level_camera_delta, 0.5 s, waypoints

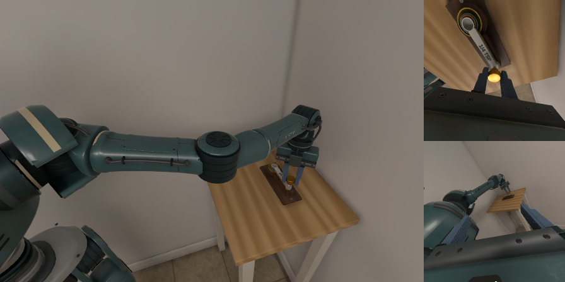R -347 266 -78, 63 12 77, 70 33 -63, 110. L 202 554 448, -10 98 -20, 91 1 -41, 26. Base. Camera 631, -5 64 76, 100 8 0

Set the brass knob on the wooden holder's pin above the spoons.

R500500500 L499507500500500500490 B500500500
